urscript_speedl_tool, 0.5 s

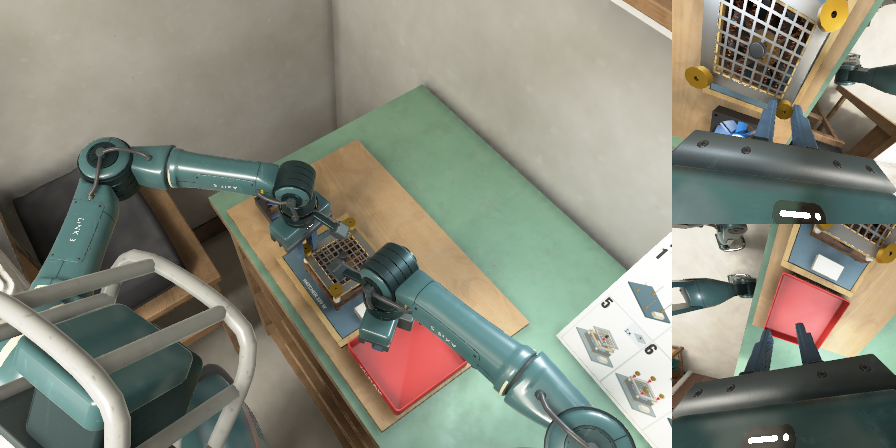R 50 868 347, 0 100 -1, 36 1 93, 33. L -87 945 553, 0 100 0, -71 1 -71, 21. Base. Camera 1854, -2 84 54, 100 3 0

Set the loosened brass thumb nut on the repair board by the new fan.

speedl(in_tool([-0.026, 0.053, 0.011, 0.00, -0.01, 1.95]), a=5) # right
rq_move(179) # right
speedl(in_tool([0.000, -0.001, 0.000, -0.01, -0.01, -2.25]), a=5) # left
rq_move(229) # left
set_base([0.000, 0.000, 0.000])
